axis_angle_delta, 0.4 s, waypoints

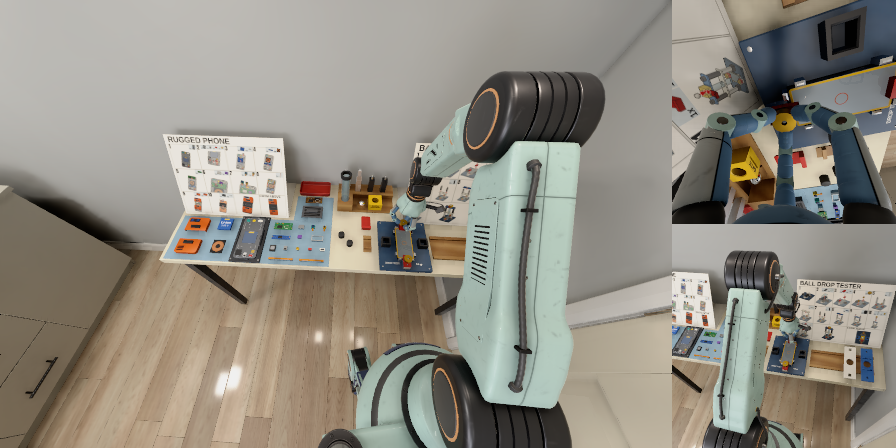R 471 -99 54, 0 0 -100, -57 82 0, 21, tips 0 -18 144, 18 8 145, -14 11 144. Base. Camera 42 202 744, 54 -6 -84, -11 -99 0

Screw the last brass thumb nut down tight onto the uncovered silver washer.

position: 0.0 -0.1 0.0; rotation: 0.00 0.00 -1.00 15.7; gripper: 0.6; thumb: 0.0 1.7 -0.9; index: -2.6 -1.0 -1.6; middle: 2.1 -1.6 -1.5
base: 0.0 0.0 0.0
